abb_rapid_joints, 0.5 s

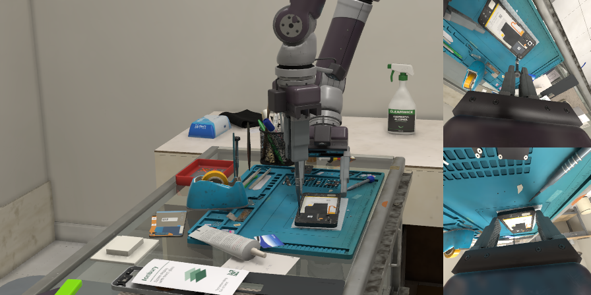R joints -20 43 58 60 76 37 -148, 401 75 28, -8 59 -80, -99 -14 0, 74. L joints 3 24 35 98 0 23 36, 417 208 136, -1 0 -100, -64 77 0, 14. Torso joints 925. Base. Camera 121 1414 486, 33 -91 -26, -94 -33 -3
T_ROB_R: MoveAbsJ [-20.1,43.1,57.6,59.7,75.7,37.2,-147.7], vmax, fine, tool0;
T_ROB_R: g_MoveTo 74.3;
T_ROB_L: MoveAbsJ [3.1,24.0,35.1,97.9,0.4,23.3,36.0], vmax, fine, tool0;
T_ROB_L: g_MoveTo 13.7;
Set_torso [925.4];
Set_base [0.0,0.0,0.0];

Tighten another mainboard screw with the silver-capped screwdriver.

T_ROB_R: MoveAbsJ [-20.1,43.2,57.6,59.6,75.7,37.2,-147.7], vmax, fine, tool0;
T_ROB_R: g_MoveTo 68.0;
T_ROB_L: MoveAbsJ [3.1,23.6,35.3,98.3,0.1,22.9,96.4], vmax, fine, tool0;
T_ROB_L: g_MoveTo 0.0;
Set_base [0.0,0.1,0.0];
